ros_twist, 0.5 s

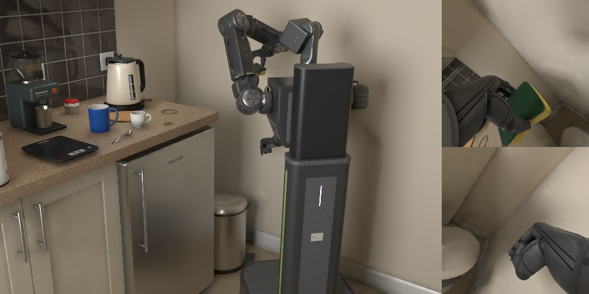R 564 23 640, 29 17 -94, 82 46 34, 0, tips 18 37 68, 14 40 105, 5 36 63, -8 34 56, -19 32 50. L 514 91 1078, 25 18 -95, -78 -55 -31, 47, tips 13 -7 105, 17 -68 106, 3 -67 105, -11 -64 102, -23 -64 91. Camera -1706 630 1512, 93 -16 -34, -17 -99 1

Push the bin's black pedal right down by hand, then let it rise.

right_twist: {linear: {x: -0.001, y: -0.001, z: -0.086}, angular: {x: 0.00, y: 0.00, z: 0.00}}
right_gripper: {position: 0.000}
right_thumb: {thumb_x: 0.000, thumb_y: 0.000, thumb_z: 0.000}
right_index: {index_x: 0.000, index_y: 0.000, index_z: 0.000}
right_middle: {middle_x: 0.000, middle_y: 0.000, middle_z: 0.000}
right_ring: {ring_x: 0.000, ring_y: 0.000, ring_z: 0.000}
right_little: {little_x: 0.000, little_y: 0.000, little_z: 0.000}
left_twist: {linear: {x: 0.001, y: 0.001, z: -0.086}, angular: {x: 0.00, y: 0.00, z: 0.00}}
left_gripper: {position: 0.032}
left_thumb: {thumb_x: 0.000, thumb_y: 0.000, thumb_z: 0.000}
left_index: {index_x: 0.000, index_y: 0.000, index_z: 0.000}
left_middle: {middle_x: 0.000, middle_y: 0.000, middle_z: 0.000}
left_ring: {ring_x: 0.000, ring_y: 0.000, ring_z: 0.000}
left_little: {little_x: 0.000, little_y: 0.000, little_z: 0.000}
